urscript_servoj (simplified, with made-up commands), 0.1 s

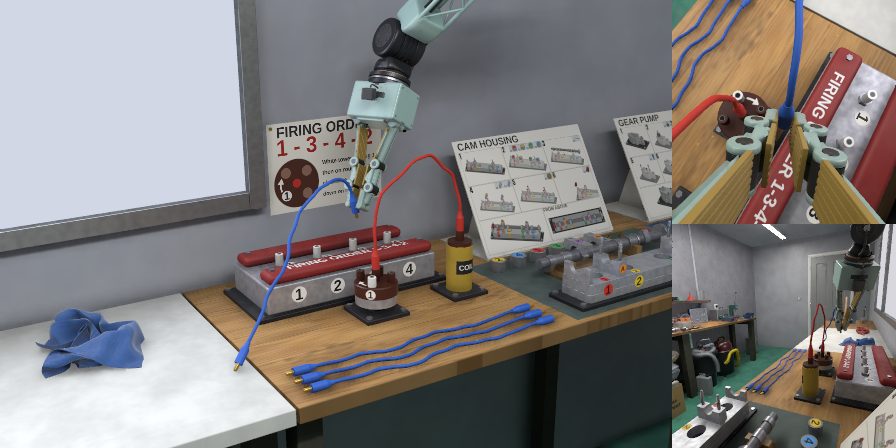R joints 65 48 83 35 54 -110, 553 -747 223, 42 19 -89, 39 -92 -1, 14. Torso joints 221. Camera 1347 615 653, -46 -84 -29, -87 48 -3
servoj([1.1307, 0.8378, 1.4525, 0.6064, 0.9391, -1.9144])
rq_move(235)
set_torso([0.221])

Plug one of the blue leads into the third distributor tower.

servoj([1.1982, 0.8775, 1.5341, 0.8125, 0.9532, -2.1769])
rq_move(255)
